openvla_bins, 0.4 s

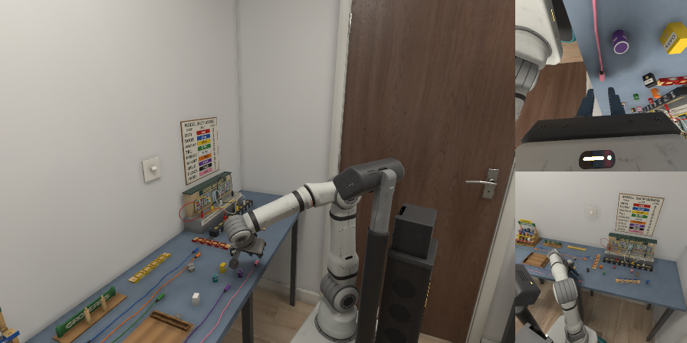R -9 309 973, 25 59 77, -92 -10 37, 26. Base. Camera 622, -1 -96 -27

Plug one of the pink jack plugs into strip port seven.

129 154 143 127 129 130 60 128 128 128
